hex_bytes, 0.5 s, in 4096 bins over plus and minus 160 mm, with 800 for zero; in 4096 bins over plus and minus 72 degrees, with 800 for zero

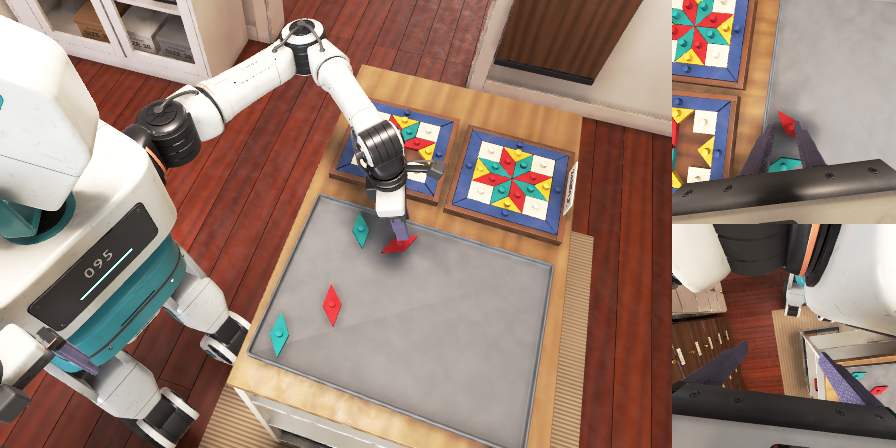R -384 710 123, 0 100 0, 56 0 83, 128. L 140 867 504, 25 97 -1, -7 0 -100, 36. Base. Camera 936, 1 86 50, 100 -1 0

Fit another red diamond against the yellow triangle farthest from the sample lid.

8008008008008008000007E588F8C2800800800B76800800800
